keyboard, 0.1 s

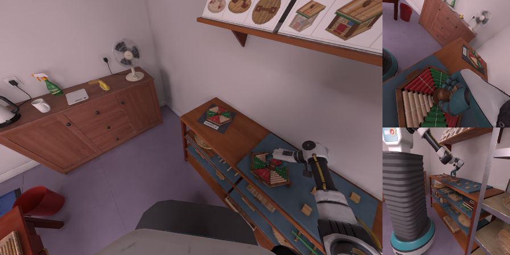R 460 687 317, 1 100 -1, -77 1 63, 27, tips 14 25 124, 24 67 125, 6 67 125, -10 43 56, -22 42 51. Base. Camera 1559, 0 76 66, 100 0 0

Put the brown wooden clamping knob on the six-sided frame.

> e9 x15
